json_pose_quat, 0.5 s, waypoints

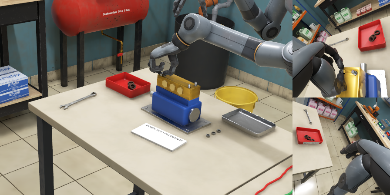R 479 -174 263, 0 0 -100, 100 0 0, 96, tips 17 -13 122, 29 106 123, 6 107 125, -18 107 121. L 590 188 142, -1 -1 -100, -98 20 0, 2, tips 16 -33 107, 25 -57 109, 6 -44 71, -13 -40 64. Base. Camera 634 1745 787, 0 -90 -43, -100 -3 5
{"right": {"position": [0.479, -0.174, 0.263], "rotation": [0.000, 0.707, 0.707, 0.000], "gripper": 0.096, "thumb": [0.017, -0.013, 0.122], "index": [0.029, 0.106, 0.123], "middle": [0.006, 0.107, 0.125], "ring": [-0.018, 0.107, 0.121]}, "left": {"position": [0.590, 0.188, 0.142], "rotation": [0.005, 0.632, -0.775, 0.001], "gripper": 0.002, "thumb": [0.016, -0.033, 0.107], "index": [0.025, -0.057, 0.109], "middle": [0.006, -0.044, 0.071], "ring": [-0.013, -0.040, 0.064]}, "base": [0.000, 0.000, 0.000]}

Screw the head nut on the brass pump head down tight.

{"right": {"position": [0.480, -0.175, 0.263]}, "left": {"position": [0.592, 0.186, 0.140], "rotation": [0.008, 0.191, -0.982, 0.000], "gripper": 0.000, "thumb": [0.021, -0.051, 0.098], "index": [0.024, -0.041, 0.099], "middle": [0.006, -0.044, 0.066], "ring": [-0.013, -0.040, 0.060]}}
